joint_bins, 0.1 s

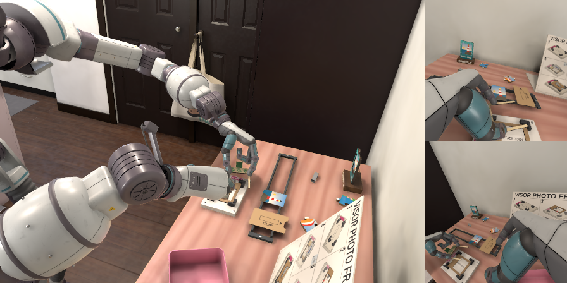R joints 66 47 -28 106 76 -66 43, 751 -171 241, -9 66 -74, 99 13 -1, 37, tips 22 18 153, 21 97 154, 8 54 93. L joints 75 53 -64 103 53 -35 76, 792 139 75, 10 -69 -71, -99 -15 0, 29, tips 22 -24 153, 22 -92 155, 9 -55 79. Torso joints 473. Base. Camera 878 -798 776, -16 83 -54, 97 22 4

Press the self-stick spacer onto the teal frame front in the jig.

128 128 128 128 128 128 128 80 128 128 128 128 128 128 128 128 128 132 129 123 125 154 131 99 30 128 128 128 128 128 128 128 128 128 128 128 128 128
